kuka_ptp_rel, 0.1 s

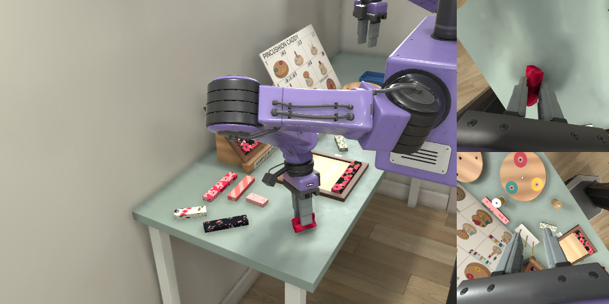R joints 127 99 81 127 -11 -156 38, 331 -411 313, 0 0 -100, -86 51 0, 35. L joints 107 40 44 134 -76 -73 -19, 286 163 36, -14 10 -99, 78 -60 -17, 21. Torso joints 770. Base. Camera -68 985 737, 49 -72 -50, -84 -53 -6

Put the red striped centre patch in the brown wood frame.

R: PTP_REL {A1 0.04, A2 -0.10, A3 -0.14, A4 -0.10, A5 -0.18, A6 0.15, A7 -0.14}
L: PTP_REL {A1 0.07, A2 -0.04, A3 0.03, A4 -0.10, A5 0.20, A6 0.00, A7 -0.15}
L: GRIP(18.7)
